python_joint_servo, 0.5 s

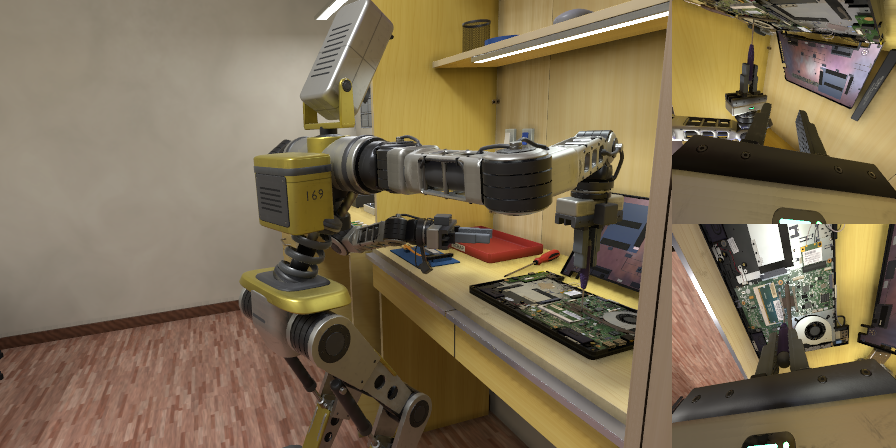R joints 91 108 -86 117 92 -95 118, 265 -487 128, 0 0 -100, 95 -32 0, 13. L joints 33 -3 -90 109 -34 -43 63, 260 -274 140, 46 -89 0, 89 46 0, 36. Torso joints 311. Base. Camera -572 -837 399, 58 78 -22, 80 -60 -5
right.servo_j([1.592, 1.881, -1.507, 2.036, 1.605, -1.649, 2.055])
right.gripper.move(0.013)
left.servo_j([0.574, -0.055, -1.565, 1.894, -0.600, -0.744, 1.091])
left.gripper.move(0.036)
torso.move(0.311)
base.move(0.000, 0.000, 0.000)

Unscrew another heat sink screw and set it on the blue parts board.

right.servo_j([1.606, 1.882, -1.541, 2.035, 1.593, -1.631, 2.911])
right.gripper.move(0.000)
left.servo_j([0.562, -0.054, -1.561, 1.888, -0.606, -0.734, 1.086])
torso.move(0.313)
